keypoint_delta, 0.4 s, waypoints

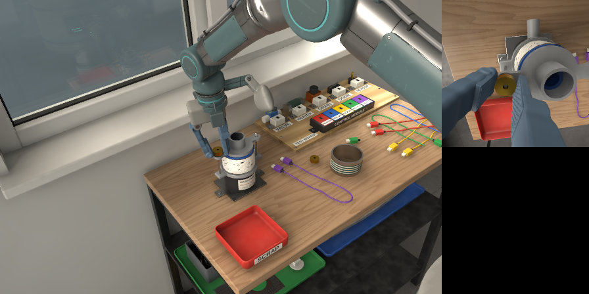R -44 633 809, 9 100 1, 97 -9 21, 25. Camera 783, -5 61 79, 100 8 0

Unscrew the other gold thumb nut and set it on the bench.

R500501501488501491511498519
